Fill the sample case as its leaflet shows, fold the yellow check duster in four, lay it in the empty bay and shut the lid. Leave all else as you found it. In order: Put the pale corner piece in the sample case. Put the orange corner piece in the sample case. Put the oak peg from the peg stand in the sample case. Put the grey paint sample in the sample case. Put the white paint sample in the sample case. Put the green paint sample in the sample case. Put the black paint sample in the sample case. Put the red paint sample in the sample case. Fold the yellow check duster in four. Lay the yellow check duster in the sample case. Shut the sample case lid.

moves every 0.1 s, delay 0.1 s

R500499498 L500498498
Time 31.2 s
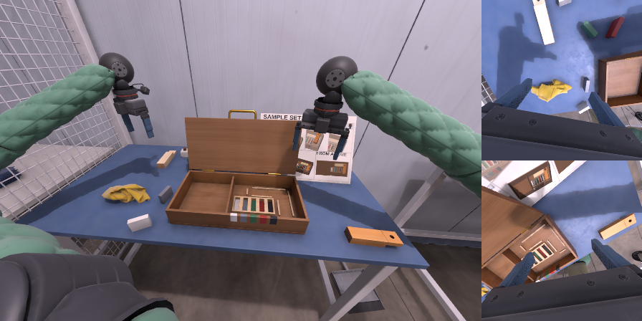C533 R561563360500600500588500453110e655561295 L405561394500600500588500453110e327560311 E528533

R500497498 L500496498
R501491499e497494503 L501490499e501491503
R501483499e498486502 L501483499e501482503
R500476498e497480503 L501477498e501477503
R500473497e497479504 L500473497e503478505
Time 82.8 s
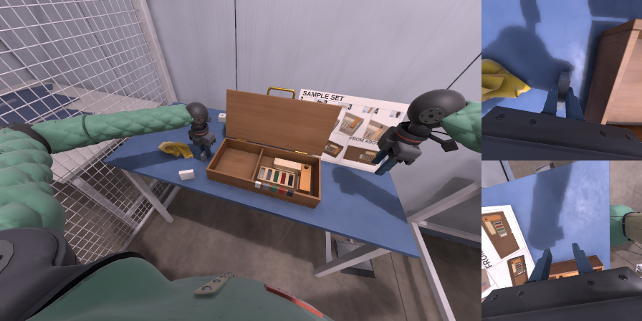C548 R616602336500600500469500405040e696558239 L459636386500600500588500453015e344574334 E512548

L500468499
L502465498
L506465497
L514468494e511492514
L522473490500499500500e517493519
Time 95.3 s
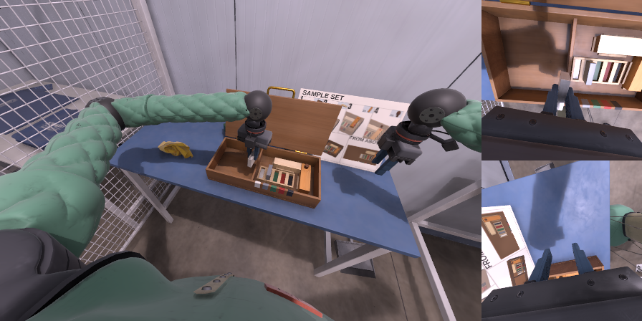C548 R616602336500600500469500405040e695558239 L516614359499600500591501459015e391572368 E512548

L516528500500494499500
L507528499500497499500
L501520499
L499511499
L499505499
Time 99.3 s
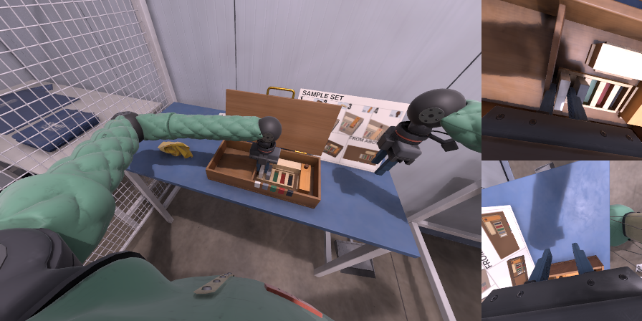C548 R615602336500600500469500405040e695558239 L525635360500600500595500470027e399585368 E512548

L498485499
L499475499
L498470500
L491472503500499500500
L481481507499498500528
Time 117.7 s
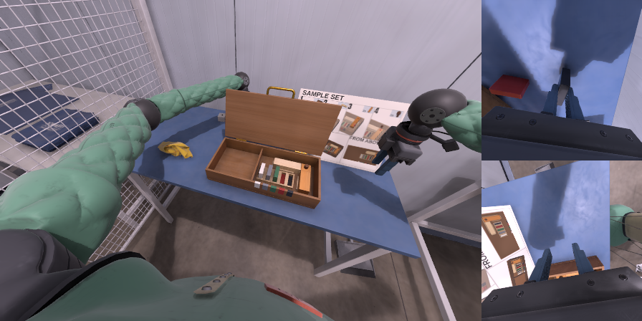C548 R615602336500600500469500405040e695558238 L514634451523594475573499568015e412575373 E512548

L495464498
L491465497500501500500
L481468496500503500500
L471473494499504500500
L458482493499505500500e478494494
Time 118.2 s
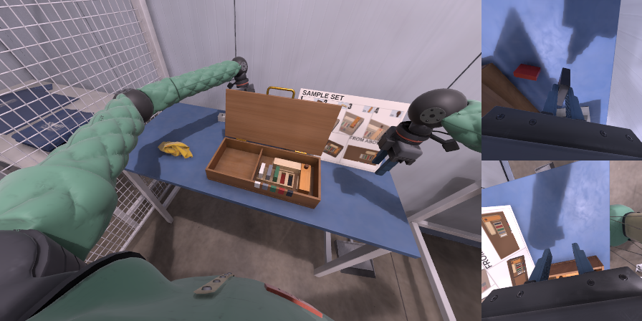C548 R615602336500600500469500405040e695558238 L510617451523594476575499567015e407567374 E512548

L450491492500507500500e472497491
L445496491500508500500e469498489
L447499489499508500500
L448499486499508500500
L449500482500509500500
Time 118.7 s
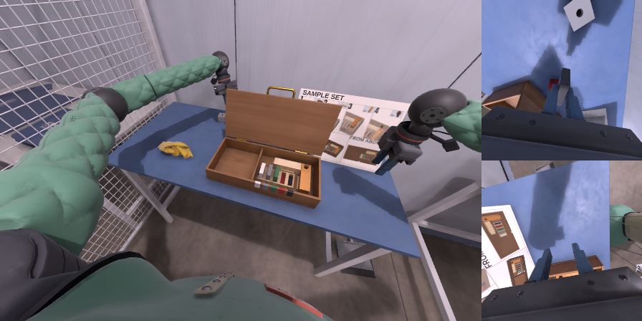C548 R616602336500600500469500405040e696558238 L485612446520594473582499557015e388564367 E512548

L453498474500510500500
L459498466500510500500e467500481
L471499457500510500500e469498481
L482499449499511500500
L496499447499510500500
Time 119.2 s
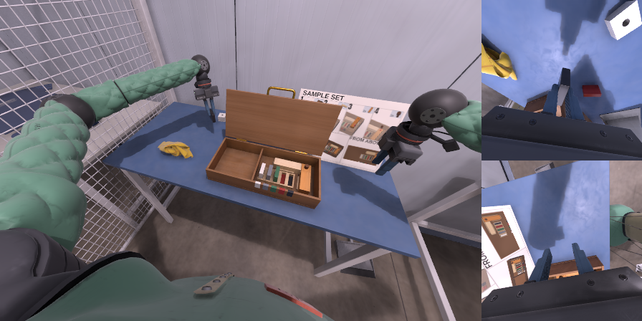C548 R616602336500600500469500405040e696558238 L463612431515594470591499541015e367564355 E512548

L505499447499509500500
L511500446499508500500
L514499447499508500500e494500495
L516498447499508500500
L519498448500508500500
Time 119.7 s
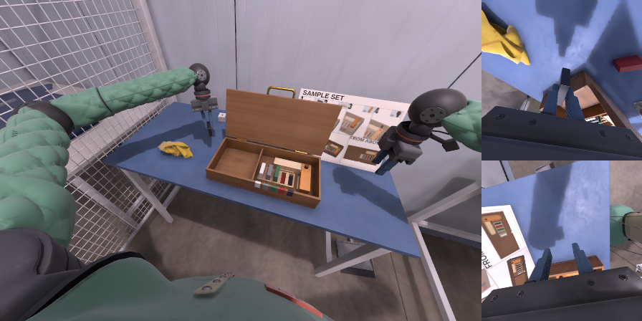C548 R616602336500600500469500405040e696558239 L465612403509594468597500526015e357564348 E512548

L523499450500508500500
L527499453499508500500
L533500457499508500500
L538499462499508500500
L542499467500509499500e534504524
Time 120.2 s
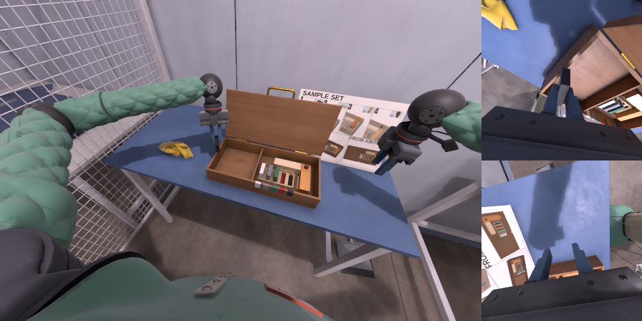C548 R616602336500600500469500405040e696558239 L478613378503594467599500511015e359566350 E512548

L544499472500508499500
L547498476500508500500
L548498480500508500500
L548498483500508499500
L549499484500507499500
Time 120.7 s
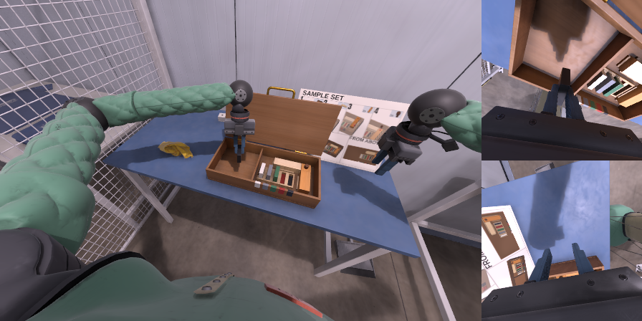C548 R616602336500600500469500405040e695558239 L503612364498594466600500495015e379569363 E512548

L550499485500507500500
L550498485500507500500e557502520
L549498485500507499500e557500517
L549499485500508499500
L549502485500508499500
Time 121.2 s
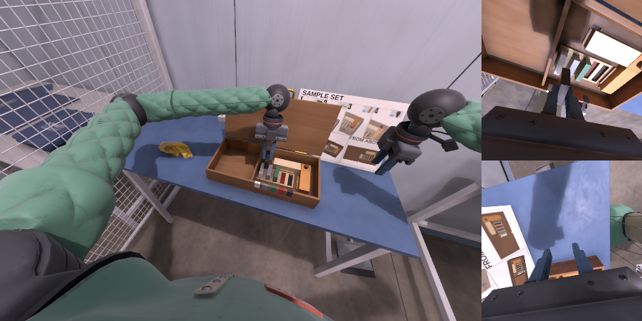C548 R616602336500600500469500405040e695558239 L529612356493594467598500482015e407570374 E512548

L545506486501507500500
L536514489501505500500
L525521492500503499500
L513526495500502499500
L506527497
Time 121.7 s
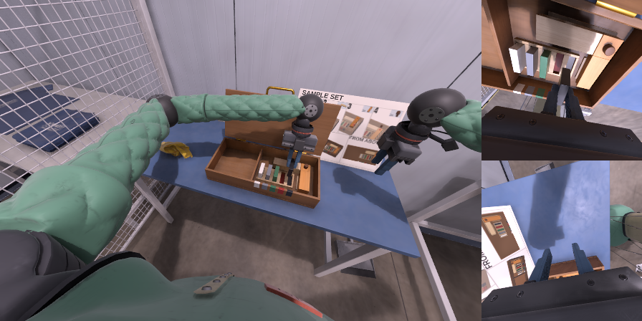C548 R615602336500600500469500405040e694558240 L551619350490594468596500470015e431574377 E512548

L502520498
L500509499
L499503499
L499502499
L499501499
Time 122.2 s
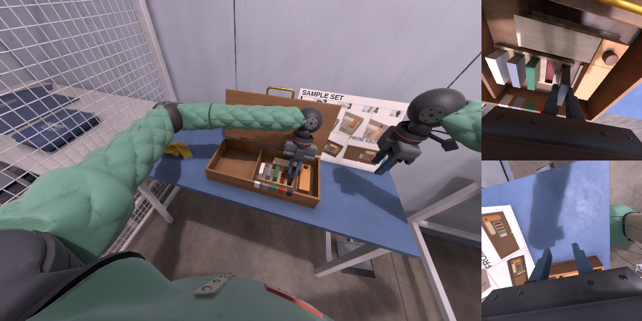C548 R615602336500600500469500405040e695558239 L553628350490594468595500470015e433579376 E512548

hold
hold
L499499500
hold
hold
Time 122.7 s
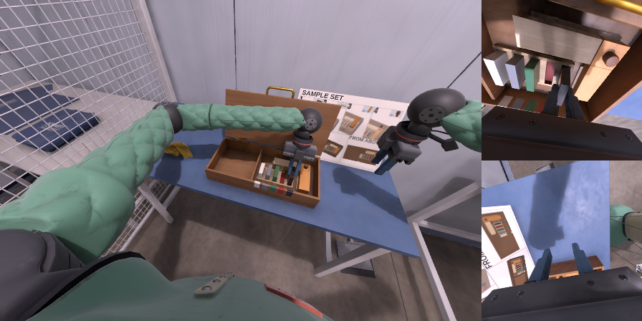C548 R615602336500600500469500405040e695558239 L553629350490594468595500470015e433580376 E512548

L499497499502500499500
L499496499503500499500
L498497499503500499500
L498500499502500499500
L499501499
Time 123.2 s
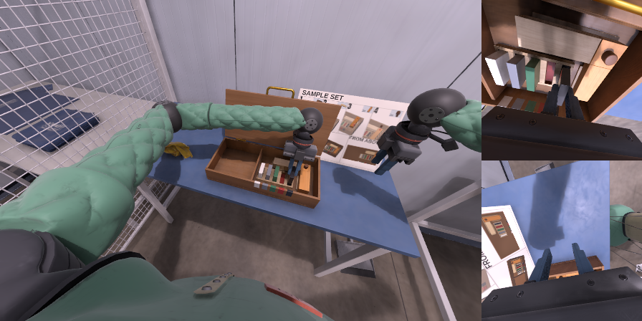C548 R615602336500600500469500405040e695558239 L553628350491595471595500470015e433579376 E512548

L499500499501500500500
L499499499
hold
hold
L499499499
L499501499500501499500
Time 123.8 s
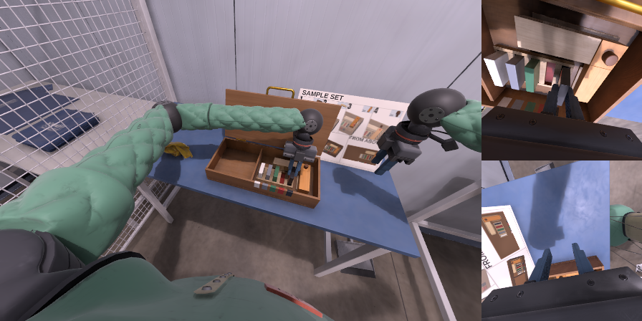C548 R615602336500600500469500405040e695558239 L553629350491596472595500470015e433579376 E512548

L499502498
L499502499
L499503499
L499503499
L499503499
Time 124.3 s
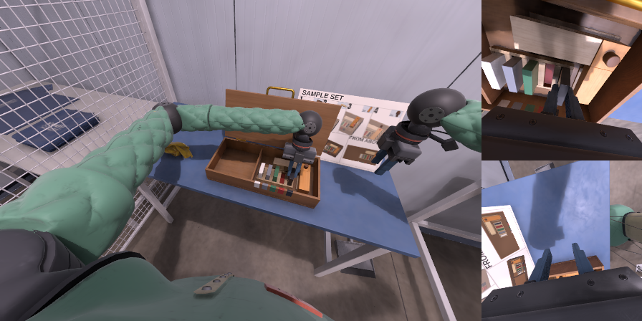C548 R615602336500600500469500405040e695558239 L553631349491596472595500469015e433580376 E512548

L499503499e504500500
L499504500
L499503500
L499504500
L499503500
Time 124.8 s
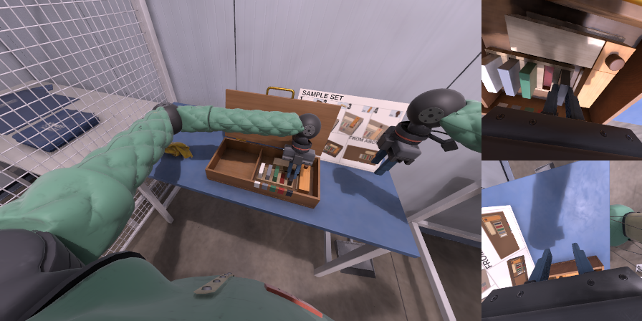C548 R615602336500600500469500405040e695558240 L553633350491596472595500469015e433581376 E512548

L499499499
hold
hold
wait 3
L499499500500500500514
L499499500500500500507
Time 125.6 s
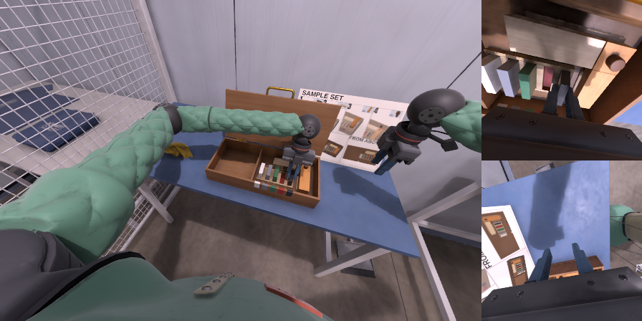C548 R615602336500600500469500405040e695558240 L553634349491596472595500469015e433581376 E512548

L499498500
L499492499
L499485499
L498477499
L497471499
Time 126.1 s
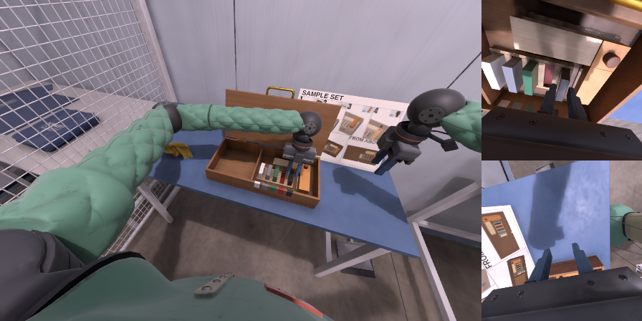C548 R615602336500600500469500405040e695558239 L553630350491596472595500469022e433579376 E512548

L491474502500499500500
L482482506500497500540
L468491511499495500540
L458497515499493501540
L452499518498492501540e453499492
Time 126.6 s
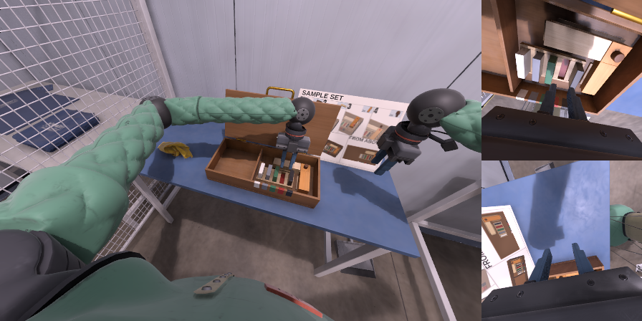C548 R615602336500600500469500405040e694558240 L543620353493595471597500474032e424575376 E512548

L452498517498492500540e452498490
L451498518499492500526e450499487
L451499518499492500500e452499485
L450499518498491501500
L450499518498491501500
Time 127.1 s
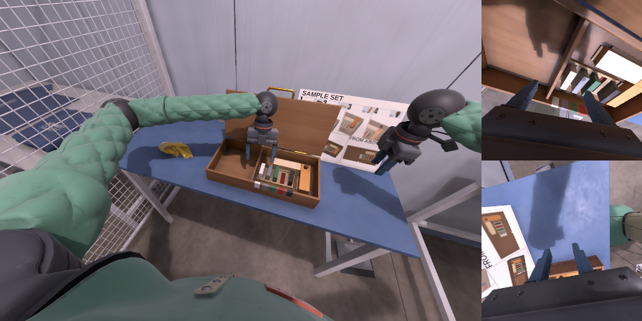C548 R615602336500600500469500405040e695558239 L518621363497595468599499489088e397573370 E512548

L450499519498492500500
L451499518499492500500
L450499519499491500500
L451498518498492500500e462494478
L450499518498492500500e466494478
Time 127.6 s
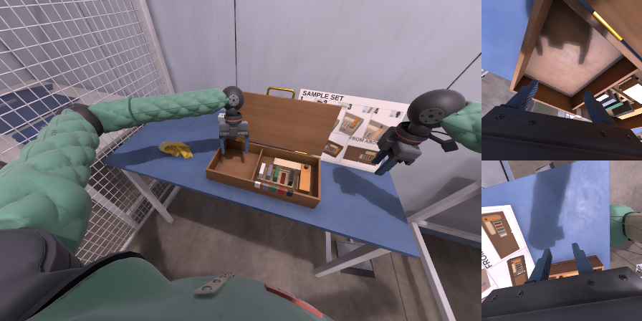C548 R616602336500600500469500405040e696558239 L492620373503594465600499506088e372572358 E512548

L451499518499492500500e467494477
L452499519499492500500
L452499521498491500500
L456499525498490500500
L461498533498489500500
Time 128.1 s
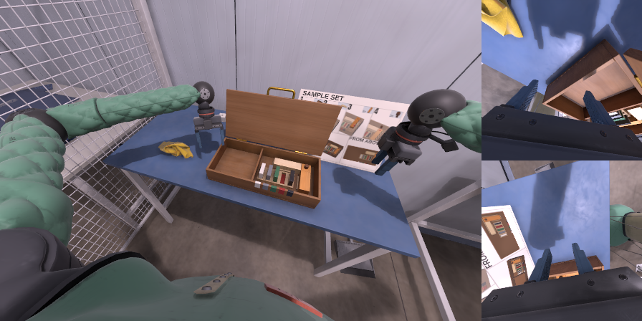C548 R616602336500600500469500405040e696558239 L467620384509592463598499522088e353568344 E512548

L475498540498489500500
L489499547498489500500e513501512
L504499550499489500500e524501522
L516498548499490499500e531502527
L524498547499491499500
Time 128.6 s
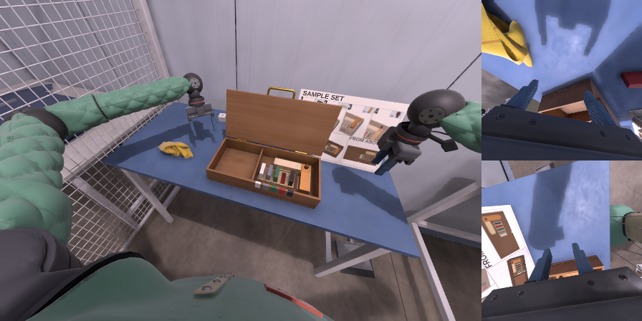C548 R616602336500600500469500405040e696558239 L459620408518591462591500541088e353567344 E512548

L528498545500491500500
L533498541500491500500
L538498535499491499500
L545498521499490499500e541504524
L551498507500490499500
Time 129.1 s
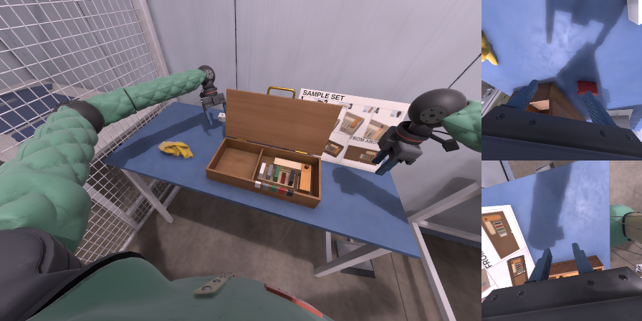C548 R616602336500600500469500405040e696558239 L476620430525589462583500556088e372569358 E512548

L552497495500491499500
L545500488500492499500
L535506489500494499500
L522513493500496499500
L510513496e512507504
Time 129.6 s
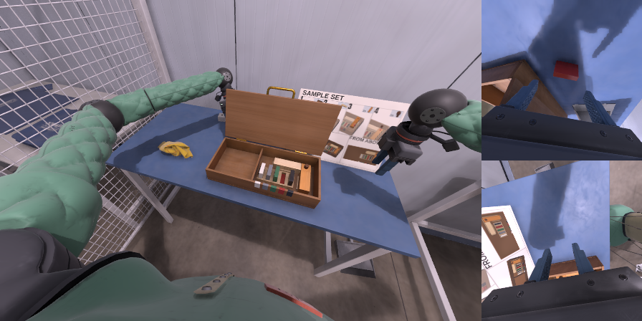C548 R616602336500600500469500405040e695558239 L499622428531589466574500567088e384572364 E512548

L503510497
L500504499
L500502498
hold
L499499499
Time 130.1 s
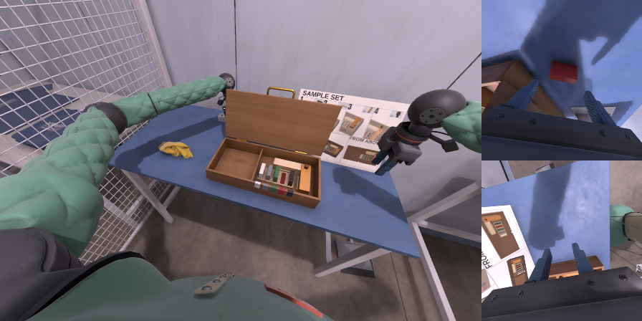C548 R616602336500600500469500405040e696558238 L501626427532588466573500568088e386574364 E512548

hold
hold
L499504499
L499510499
L499517499
L499521499500499500500
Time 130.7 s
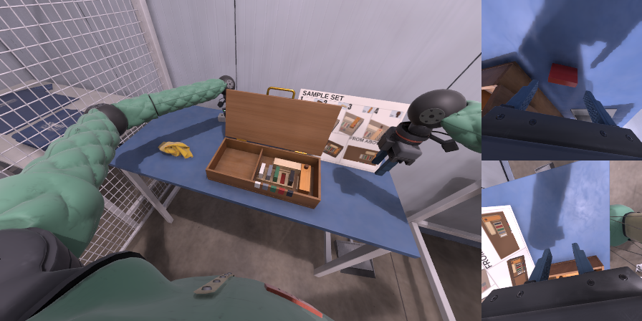C548 R616602336500600500469500405040e695558239 L501629427532588466573500568088e386575364 E512548

L499518499
L499511499
L499504499
hold
hold
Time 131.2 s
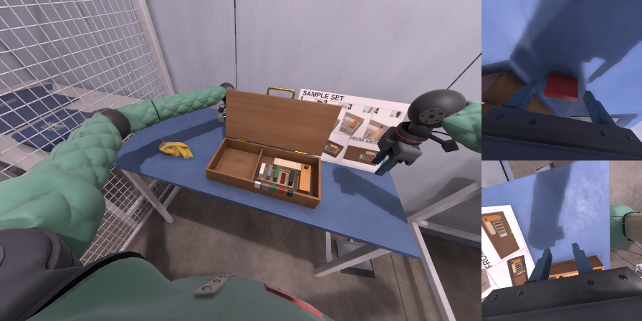C548 R616602336500600500469500405040e695558238 L501637427532588466573500569088e386579364 E512548

L499498499500500500460
L499498500500500500460
L499499500500500499460
L499499499500500499460
L498499499500500500490
L499499499500500500490
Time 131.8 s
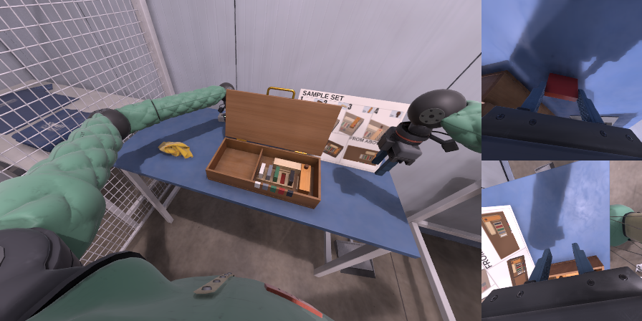C548 R616602336500600500469500405040e695558239 L501637427533588466573499569059e386580364 E512548

L499495499500500500490
L499489499
L499479499e504491504
L499469499e504487505
L498463499e504486505
